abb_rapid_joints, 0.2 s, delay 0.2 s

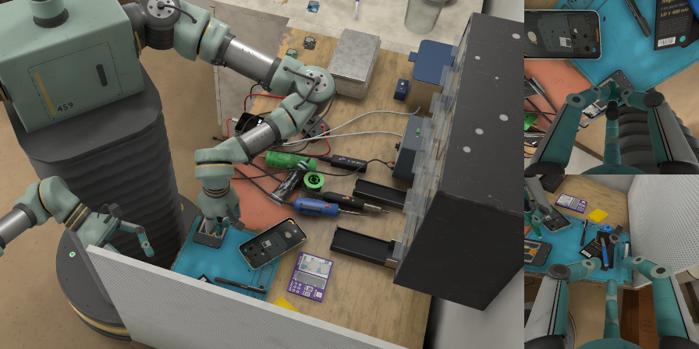R joints 78 31 -126 142 15 -94 -131, 411 -30 141, 71 50 -50, 49 -86 -15, 36, tips 0 -26 146, 23 13 147, -22 12 146. L joints 72 44 -90 126 105 -106 -119, 378 177 92, 0 0 -100, 57 -82 0, 6, tips 0 14 146, 10 -5 147, -8 -3 146. Torso joints 376. Base. Camera 1015 -79 1259, -50 29 -82, 48 87 1
T_ROB_R: MoveAbsJ [77.8,31.2,-126.2,142.4,15.2,-94.1,-130.8], vmax, fine, tool0;
T_ROB_R: g_MoveTo 35.5;
T_ROB_R: Set_thumb [0.0,-25.9,146.5];
T_ROB_R: Set_index [22.8,13.1,146.8];
T_ROB_R: Set_middle [-21.7,12.5,146.2];
T_ROB_L: MoveAbsJ [71.9,44.0,-90.2,126.3,104.9,-105.8,-118.9], vmax, fine, tool0;
T_ROB_L: g_MoveTo 6.0;
T_ROB_L: Set_thumb [0.0,13.9,145.9];
T_ROB_L: Set_index [9.6,-4.6,146.5];
T_ROB_L: Set_middle [-7.7,-3.4,145.6];
Set_torso [375.5];
Set_base [0.0,0.0,0.0];

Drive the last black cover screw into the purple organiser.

T_ROB_R: MoveAbsJ [77.7,31.2,-126.3,142.1,15.0,-93.9,-130.8], vmax, fine, tool0;
T_ROB_R: g_MoveTo 35.7;
T_ROB_R: Set_thumb [0.0,-25.4,146.1];
T_ROB_R: Set_index [22.3,13.2,146.2];
T_ROB_R: Set_middle [-21.9,12.5,146.2];
T_ROB_L: MoveAbsJ [74.6,43.4,-94.8,126.5,103.3,-102.0,-57.3], vmax, fine, tool0;
T_ROB_L: g_MoveTo 34.4;
T_ROB_L: Set_thumb [0.0,-19.1,122.0];
T_ROB_L: Set_index [-21.1,18.2,116.9];
T_ROB_L: Set_middle [21.0,19.4,115.9];
Set_torso [376.7];
Set_base [-0.1,0.1,0.0];
